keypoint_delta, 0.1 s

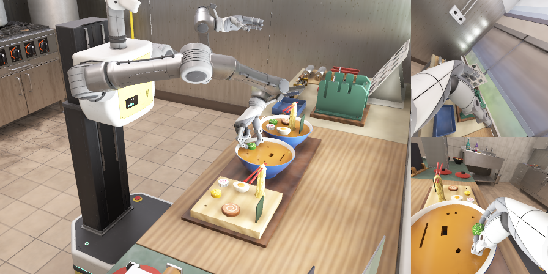R 168 671 1231, 16 92 -36, -87 -5 -50, 19, tips 16 25 122, 17 73 124, 7 48 71, -11 45 63. L 219 345 1772, 83 10 -55, -56 2 -83, 104, tips 9 10 133, 25 -112 135, 6 -113 135, -11 -113 131. Base. Camera 762, 0 46 89, 100 0 0

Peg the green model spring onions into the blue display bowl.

R500492499504500503496500499t499498500i500503500m500500500r500500500 L500500500500500500500500500 B500500500
